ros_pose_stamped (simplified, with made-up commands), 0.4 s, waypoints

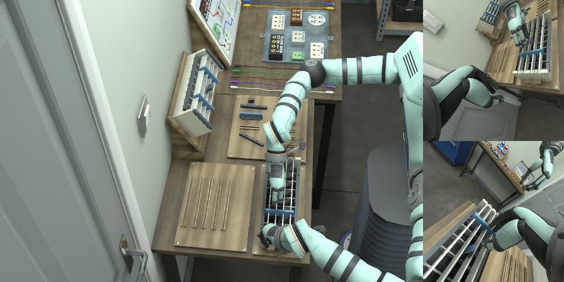R 476 133 114, -2 1 -100, 1 100 1, 28, tips 13 19 105, 18 60 105, 3 60 105. L 480 349 188, 0 -1 -100, -77 64 0, 14, tips 13 -26 104, 18 -53 106, 3 -53 106. Base. Camera 462 1104 1523, 13 -63 -76, -99 -14 -6
right_pose: {position: {x: 0.4762, y: 0.1328, z: 0.1141}, orientation: {x: -0.005, y: -1.000, z: -0.006, w: 0.012}}
right_gripper: {position: 0.0282}
right_thumb: {thumb_x: 0.0127, thumb_y: 0.0189, thumb_z: 0.1045}
right_index: {index_x: 0.0178, index_y: 0.0597, index_z: 0.1054}
right_middle: {middle_x: 0.0030, middle_y: 0.0597, middle_z: 0.1055}
left_pose: {position: {x: 0.4800, y: 0.3487, z: 0.1876}, orientation: {x: 0.423, y: -0.906, z: 0.002, w: 0.002}}
left_gripper: {position: 0.0142}
left_thumb: {thumb_x: 0.0129, thumb_y: -0.0260, thumb_z: 0.1042}
left_index: {index_x: 0.0177, index_y: -0.0530, index_z: 0.1055}
left_middle: {middle_x: 0.0031, middle_y: -0.0525, middle_z: 0.1055}
base: {forward: 0.0000, left: 0.0000, turn_left: 0.000}

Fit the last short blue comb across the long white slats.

right_pose: {position: {x: 0.5168, y: -0.0079, z: 0.1150}, orientation: {x: -0.001, y: -1.000, z: -0.016, w: 0.011}}
right_gripper: {position: 0.0283}
right_thumb: {thumb_x: 0.0130, thumb_y: 0.0181, thumb_z: 0.1044}
right_index: {index_x: 0.0178, index_y: 0.0603, index_z: 0.1050}
right_middle: {middle_x: 0.0029, middle_y: 0.0593, middle_z: 0.1047}
left_pose: {position: {x: 0.4801, y: 0.3477, z: 0.1878}, orientation: {x: 0.423, y: -0.906, z: 0.002, w: 0.001}}
left_thumb: {thumb_x: 0.0131, thumb_y: -0.0261, thumb_z: 0.1042}
left_index: {index_x: 0.0180, index_y: -0.0535, index_z: 0.1051}
